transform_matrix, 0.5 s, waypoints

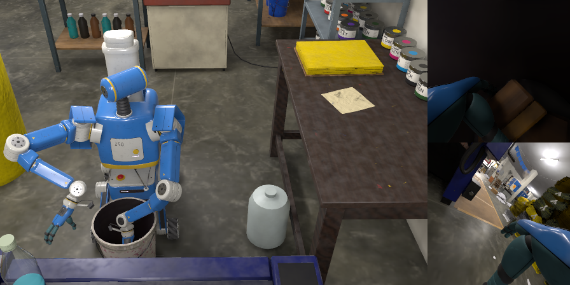R 542 -267 392, 19 -15 -97, 76 -60 24, 96, tips 15 -21 118, 21 115 119, 4 115 120. L 420 -23 45, -9 -1 -100, -98 -17 9, 96, tips 15 21 118, 21 -115 119, 4 -116 120. Base. Camera 1842 342 1925, -78 4 -62, 6 100 0
right matrix: 0.619 0.762 0.190 0.542 0.785 -0.601 -0.147 -0.267 0.002 0.240 -0.971 0.392; gripper: 0.096; thumb: 0.015 -0.021 0.118; index: 0.021 0.115 0.119; middle: 0.004 0.115 0.120
left matrix: 0.173 -0.981 -0.086 0.420 -0.985 -0.173 -0.010 -0.023 -0.005 0.086 -0.996 0.045; gripper: 0.096; thumb: 0.015 0.021 0.118; index: 0.021 -0.115 0.119; middle: 0.004 -0.116 0.120
base: 0.000 0.000 0.000

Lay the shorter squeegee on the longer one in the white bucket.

right matrix: 0.619 0.762 0.190 0.542 0.785 -0.601 -0.148 -0.267 0.002 0.240 -0.971 0.392; index: 0.021 0.114 0.119
left matrix: 0.177 -0.981 -0.074 0.420 -0.984 -0.177 -0.010 -0.023 -0.003 0.074 -0.997 0.106; thumb: 0.016 0.021 0.118
